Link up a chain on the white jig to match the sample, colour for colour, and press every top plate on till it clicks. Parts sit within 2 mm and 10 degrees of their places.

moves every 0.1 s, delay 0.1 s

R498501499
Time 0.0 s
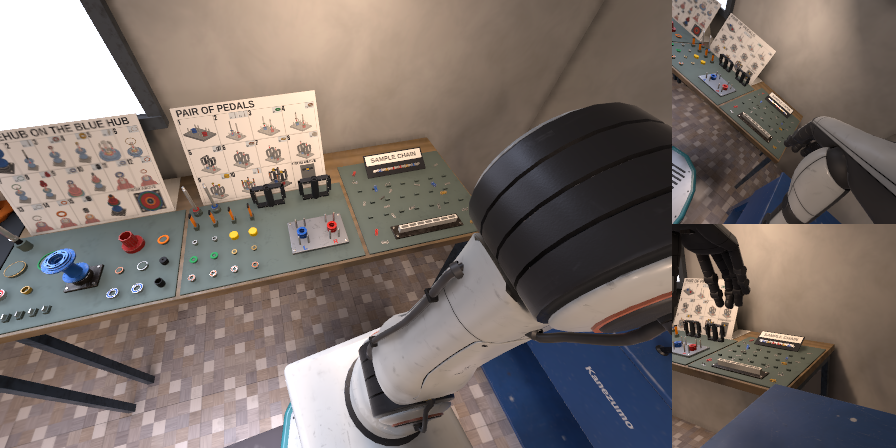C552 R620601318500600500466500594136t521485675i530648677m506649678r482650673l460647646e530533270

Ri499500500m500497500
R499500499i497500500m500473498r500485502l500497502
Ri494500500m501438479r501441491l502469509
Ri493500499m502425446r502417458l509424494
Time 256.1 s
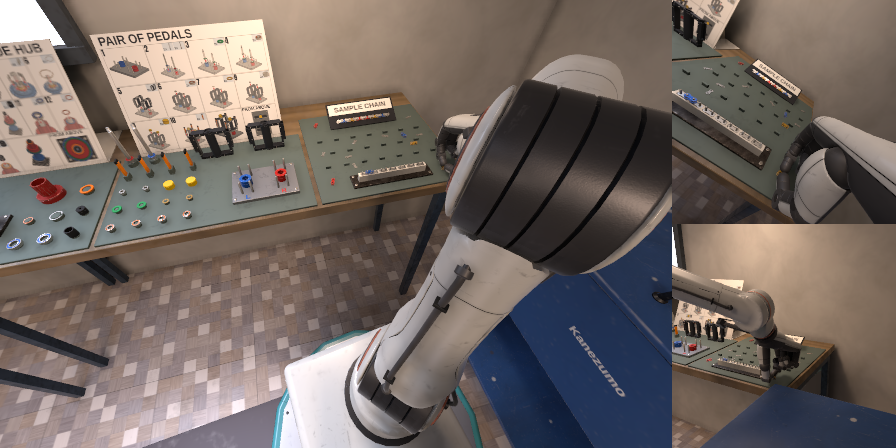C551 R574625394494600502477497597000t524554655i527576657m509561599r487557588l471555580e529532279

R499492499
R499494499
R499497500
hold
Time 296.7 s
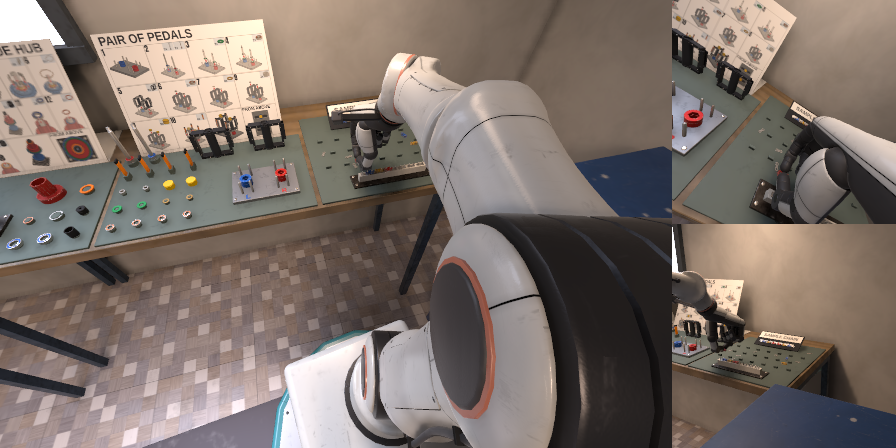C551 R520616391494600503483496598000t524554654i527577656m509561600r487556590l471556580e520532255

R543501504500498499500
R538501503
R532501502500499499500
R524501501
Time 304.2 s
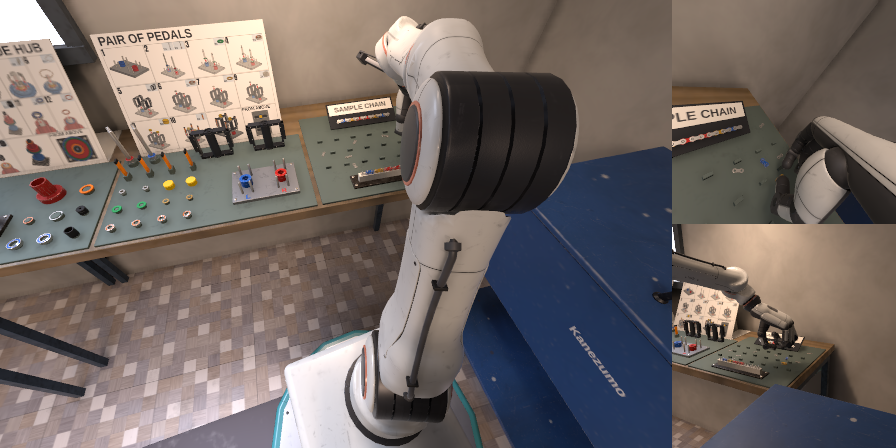C551 R553617426499600506578497563003t524549654i525585656m509562605r486557594l470556585e522535293

R502513513500516499500
R502514510500513499500
R500509505501507500500
R499503501
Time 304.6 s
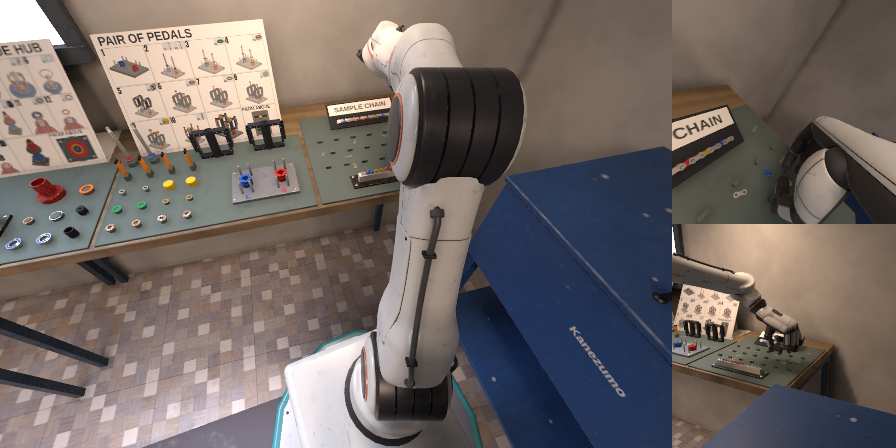C551 R554622431500600506588497547003t524549654i525585656m509562605r486557594l470556585e521538303

R500499498500500499500
hold
R499501499500500500500
hold
R499501500
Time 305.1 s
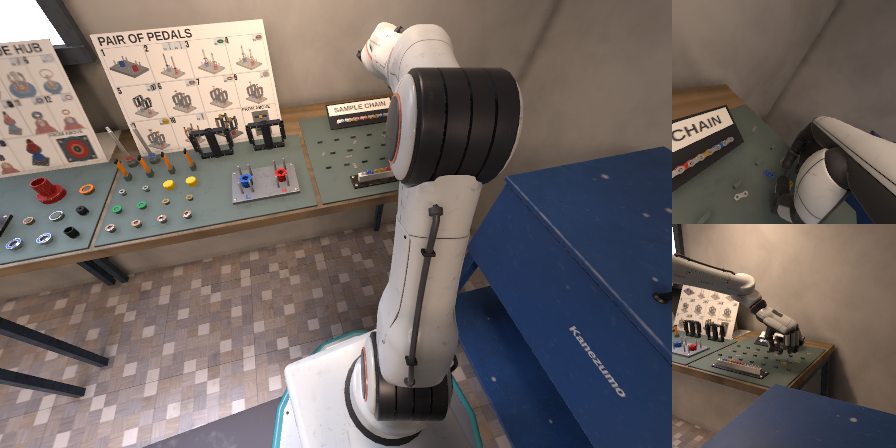C551 R554621430501600506588496547003t524549654i525585656m509562605r486557594l470556585e521538303

R497503503
R496507506
R496511508
R496512507
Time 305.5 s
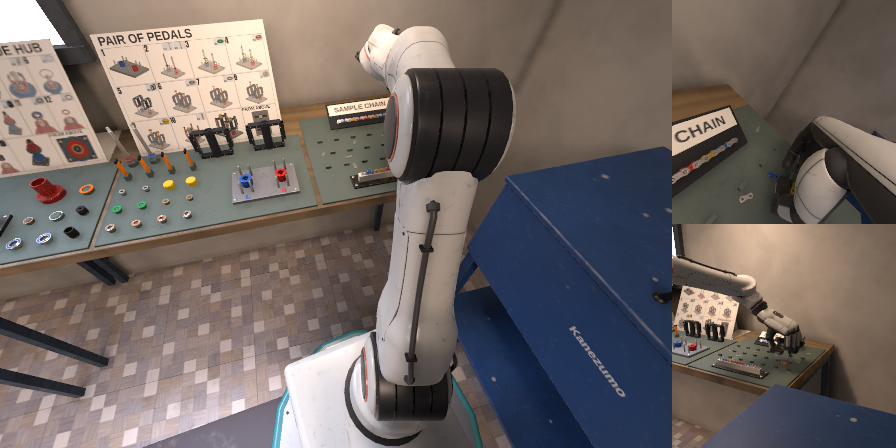C551 R553624433501600506588497547003t524549654i525585656m509562605r486557594l470556585e521540306

R497512504
R498511501
R499509500
R499506499
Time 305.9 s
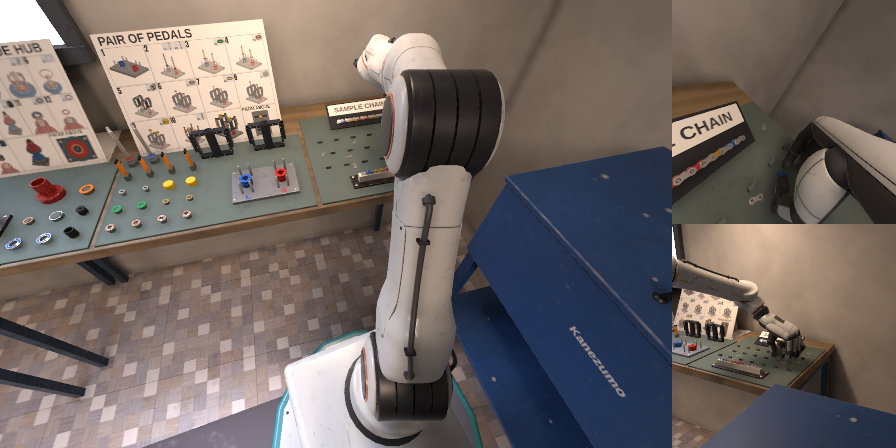C551 R552629435501600506588497547003t524549654i525585656m509562605r486557594l470556585e521541308

R499503499
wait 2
R500500498t500502501i500498501
R500499498t501505501i501496501
Ri501495500
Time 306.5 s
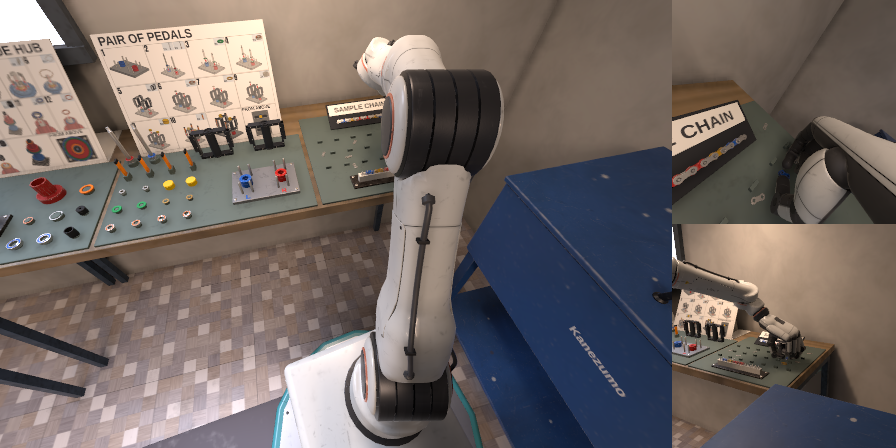C551 R552629435501600506588496547001t524550655i525584657m509562605r486557594l470556585e521541308

Rt500504500i500494500
Rt500503500i500495500
Rt500504500i501495500
R499500499t500500499i500498499
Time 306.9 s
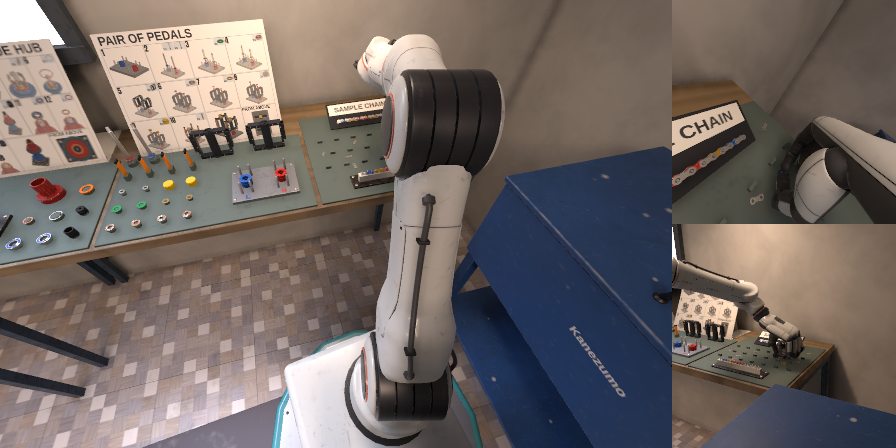C551 R552629435501600506588496547000t524555655i526578658m509561605r486557594l470556585e521541308

Rt500502497i500497497m500500497r500500497l500500497
Rm500499495r500500496l501500496
Rt501504498i501497498r500500496
Rt500503500i500498500m500500495r500500496l501501496
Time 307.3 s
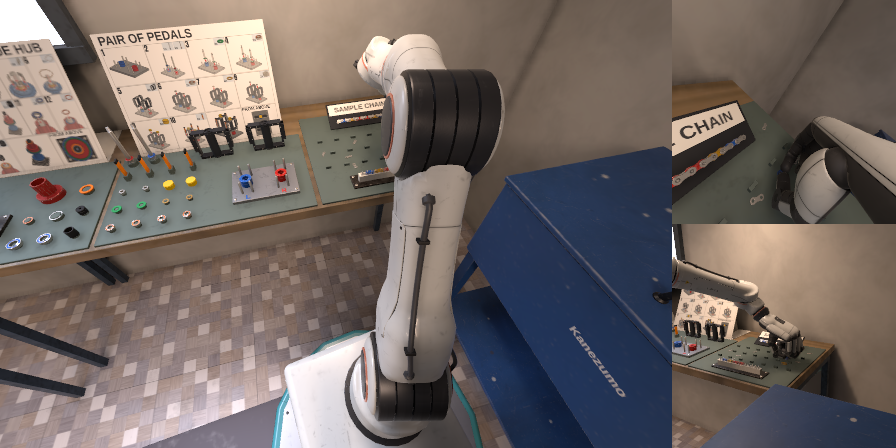C551 R552629435501600506588496547000t524554654i526577656m509561601r486557590l470556581e521541308

Rr500501496
R500500498m500501497l500501498
Rr500502498
hold
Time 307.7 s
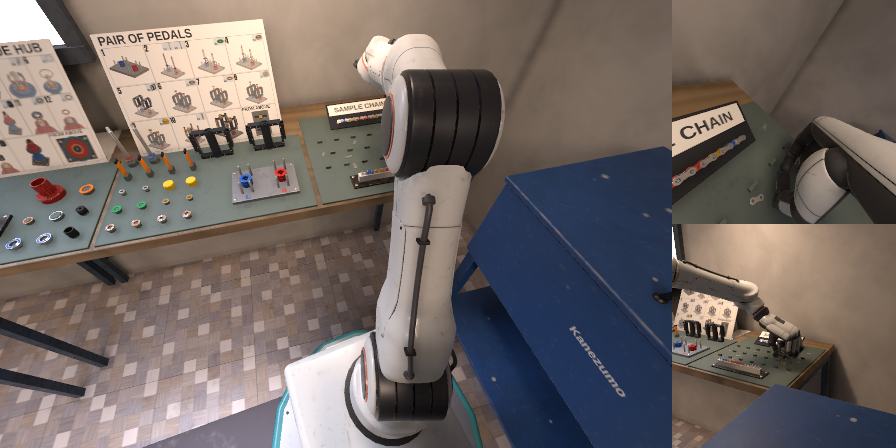C551 R552628435501600506588496547000t524555655i526578657m509562597r486558586l470557578e521541308

hold
Rl501499500
hold
hold
Rl501499499
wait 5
R499499498
R499496498
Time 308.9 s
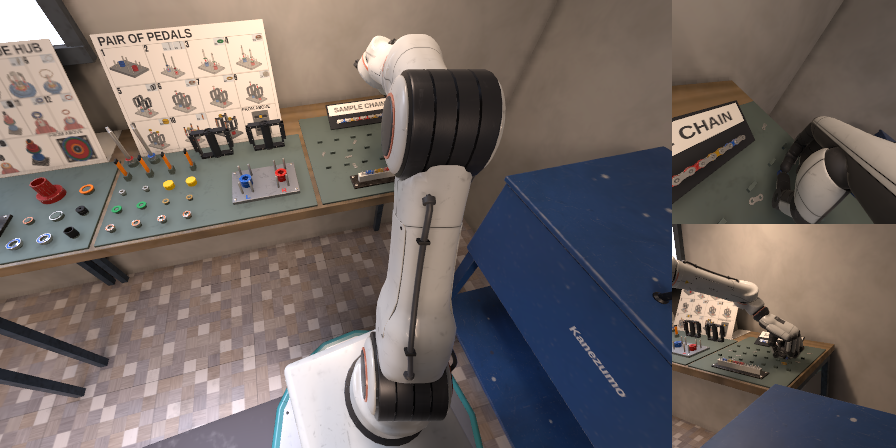C551 R552628435501600506588496547000t524555655i526578657m509562597r486559585l470555577e521541308

R499493499
R499491499
R499490499
R499490499
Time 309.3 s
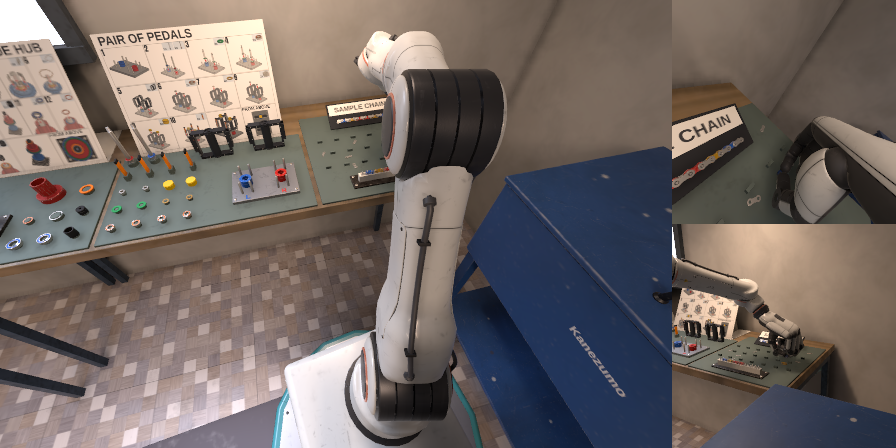C551 R552625435501600506588496547000t524555655i526577657m509562597r486559585l470555577e521540307

R499491499
R499493499
R499496499
hold
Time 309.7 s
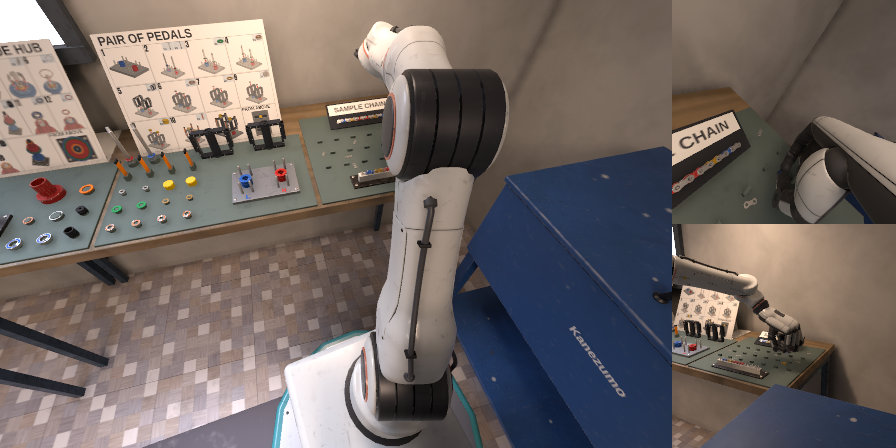C551 R552622435501600506588496547000t524555655i526577657m509562597r486559585l470555577e521540307

hold
R500494494500494500500
R500487490500488500500
R501485486501485500500
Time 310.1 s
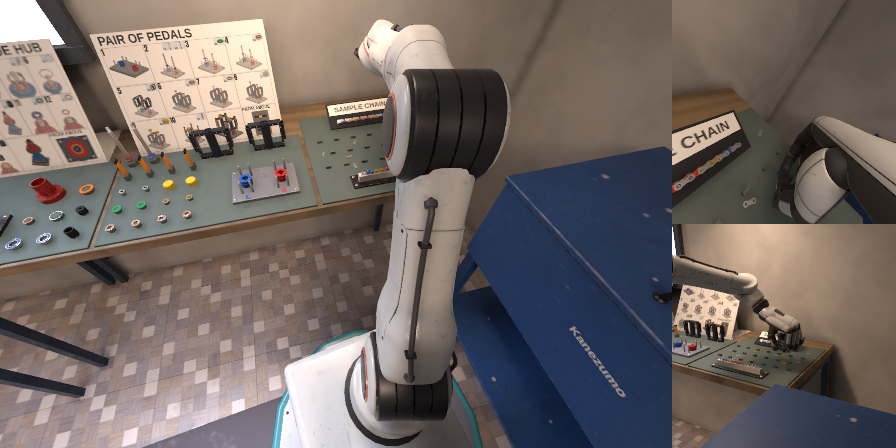C551 R553620433500600506585496552000t524555655i526577657m509562597r486559585l470555577e522538302

R500490483500483500500
R500494480500482500500
R500497479500482500500
R500500479500482501500
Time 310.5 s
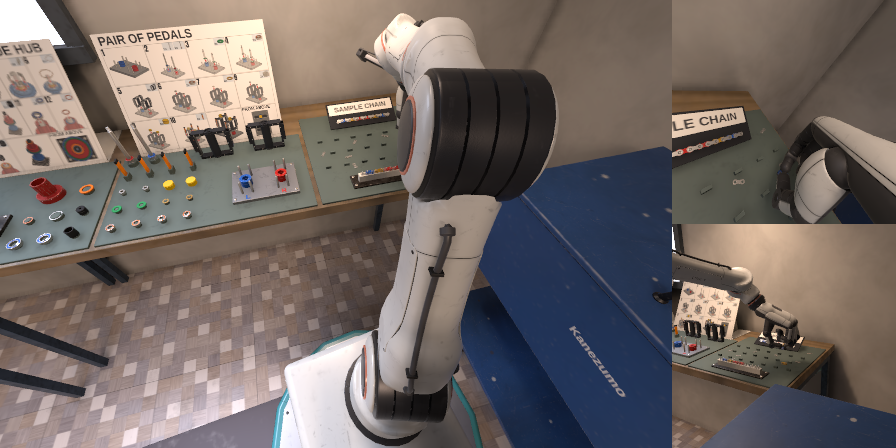C551 R553616426499600506569496573000t524555655i526577657m509562597r486559585l470555577e523534290

R500500479500483501500
R501500479500483501500
R500500479500482500500
R500501479500482500500
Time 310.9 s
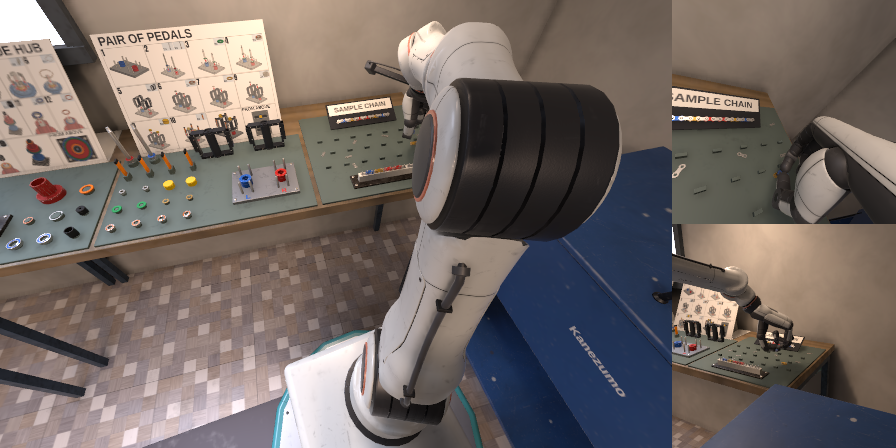C551 R553616418498600505547497588000t524555655i526577657m509562597r486559585l470555577e523532280

R500501480500482501500
R500501480500482501500
R500500480500483501500
R499501479499483501500
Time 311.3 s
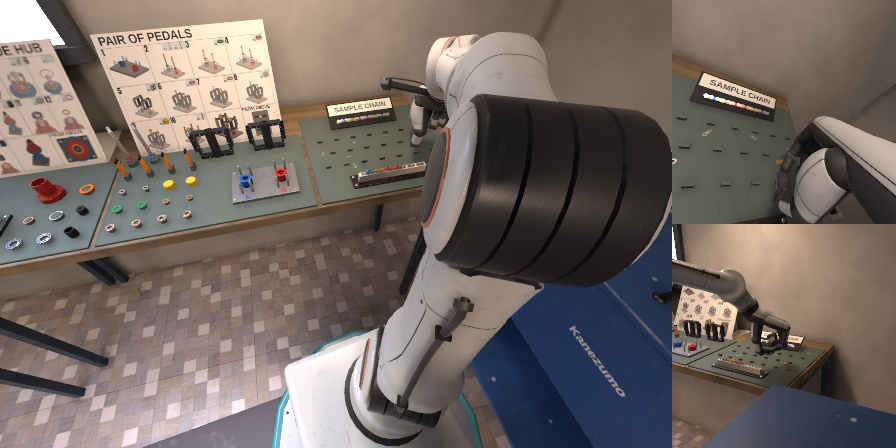C551 R553616409497600505521496598000t524555655i526577657m509562597r486559585l470555577e523531273

R499500480499482501500
R499501480499482501500
R500500481500483501500
R499501482500485501500
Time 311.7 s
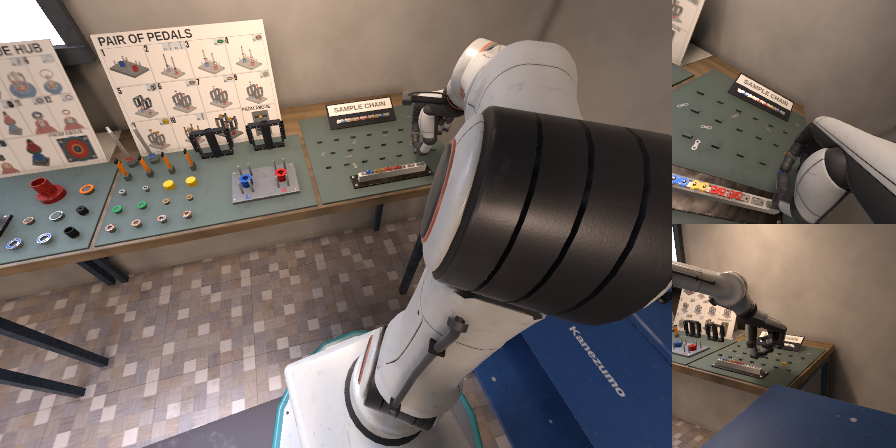C551 R554616401496600504495496600000t524555655i526577657m509562597r486559585l470555577e522531270

R499501483499487501500
R499500490
R499500497499498501500
hold
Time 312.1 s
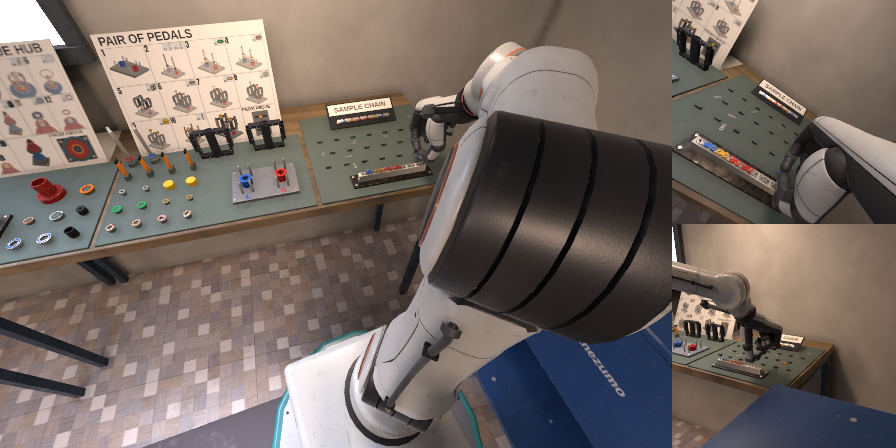C551 R554615396495600503480496598000t524555655i526577657m509562597r486559585l470555577e522531269

hold
hold
hold
R498501499
R498502499
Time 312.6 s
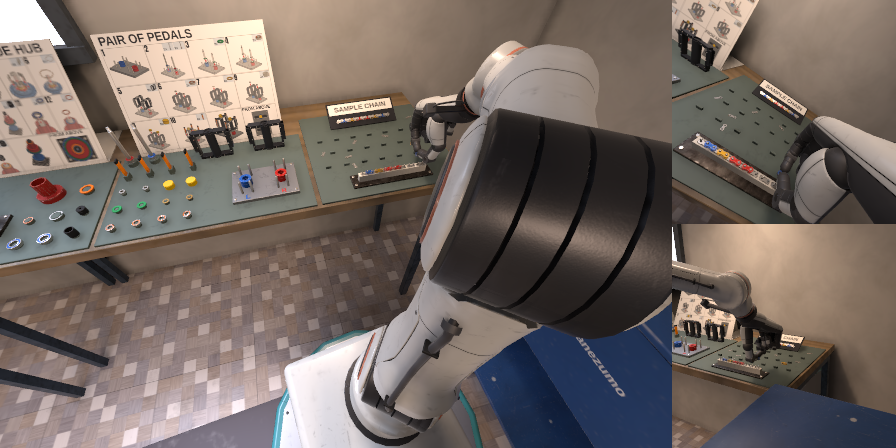C551 R554616396494600503480496598000t524555655i526577657m509562597r486559585l470555577e522531269

hold
hold
hold
R496503495
R494506492
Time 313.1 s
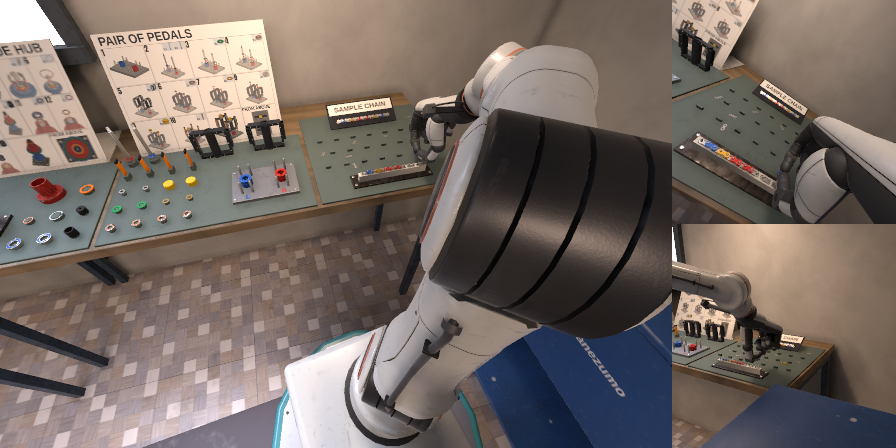C551 R553616395494600502480496598000t524555655i526577657m509562597r486559585l470555577e522531269

R494508493
R496509495
R497508497
R498506498
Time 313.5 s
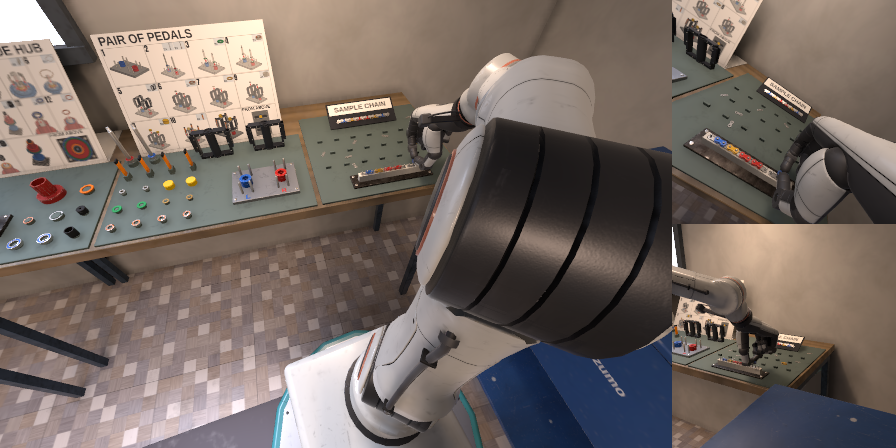C551 R552620393494600503480496598000t524555655i526577657m509562597r486559585l470555577e521531267

hold
hold
hold
R499503500
